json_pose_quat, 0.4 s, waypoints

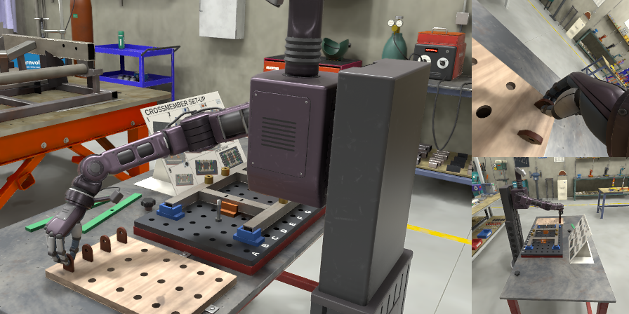R 485 200 31, 0 0 -100, 0 100 0, 7, tips 13 30 105, 20 49 106, 5 49 106, -8 34 55, -18 33 50. Base. Camera -338 837 588, 50 -81 -31, -84 -54 3
{"arm": {"position": [0.485, 0.200, 0.031], "rotation": [0.000, 0.002, -1.000, -0.001], "gripper": 0.007, "thumb": [0.013, 0.030, 0.105], "index": [0.020, 0.049, 0.106], "middle": [0.005, 0.049, 0.106], "ring": [-0.008, 0.034, 0.055], "little": [-0.018, 0.033, 0.050]}, "base": [0.000, 0.000, 0.000]}

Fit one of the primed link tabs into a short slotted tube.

{"arm": {"position": [0.485, 0.199, 0.030], "rotation": [-0.001, 0.002, -1.000, -0.001], "gripper": 0.000, "thumb": [0.013, 0.036, 0.103], "index": [0.020, 0.042, 0.105], "middle": [0.005, 0.044, 0.105], "ring": [-0.009, 0.034, 0.055], "little": [-0.018, 0.033, 0.049]}, "base": [0.000, 0.000, -0.001]}
